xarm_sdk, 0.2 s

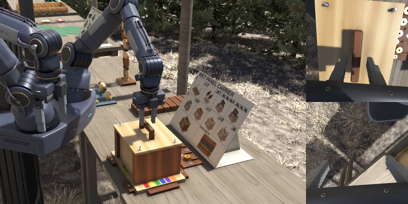R 269 -372 1141, 0 0 -100, 0 100 0, 110. L 456 -24 994, -6 7 -100, 77 64 0, 36. Base. Camera 800 -1221 1629, -24 88 -41, 96 27 2
right.set_servo_cartesian([269.3, -372.4, 1140.8, 180.0, -0.1, -180.0])
right.set_gripper_position(850)
left.set_servo_cartesian([456.0, -23.7, 993.7, -179.8, -5.3, 129.6])
left.set_gripper_position(282)
base.move(0.0, 0.0, 0.0)

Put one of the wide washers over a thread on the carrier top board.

right.set_servo_cartesian([269.1, -372.2, 1141.0, 180.0, -0.1, -180.0])
left.set_servo_cartesian([468.8, -9.0, 1021.2, -178.9, -4.7, 119.6])
left.set_gripper_position(197)
base.move(0.0, 0.1, 0.0)
